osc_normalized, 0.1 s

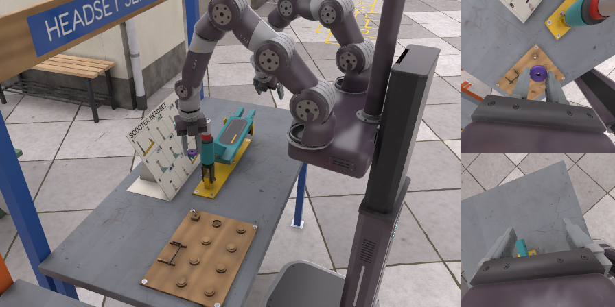R 451 -375 211, 1 -54 -84, -100 -2 0, 94. L 436 237 266, 1 1 -100, -69 -73 -1, 33. Base. Camera -263 1145 1008, 43 -71 -55, -86 -51 -1

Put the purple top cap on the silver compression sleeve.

[0.000, 0.000, 0.000, 0.000, 0.000, 0.000, -1.00, 0.033, -0.117, 0.091, 0.000, 0.000, 0.000, 0.51, 0.000, 0.000, 0.000]
